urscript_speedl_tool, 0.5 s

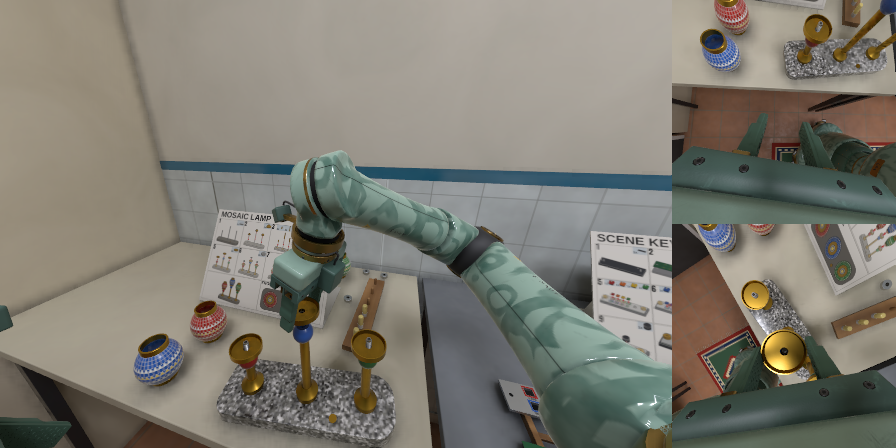R -55 253 293, -22 97 14, 52 -1 86, 57. L -289 301 139, 23 86 45, 89 0 -45, 45. Base. Head -36 20. Camera 481, 0 34 94, 100 0 0

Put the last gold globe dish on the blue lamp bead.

speedl(in_tool([-0.010, -0.001, 0.042, 0.00, 0.00, 0.00]), a=5) # right
rq_move(145) # right
speedl(in_tool([0.000, 0.000, 0.000, 0.00, 0.00, 0.00]), a=5) # left
rq_move(151) # left
set_base([0.000, 0.000, 0.000])
set_head([0.00, 0.00])
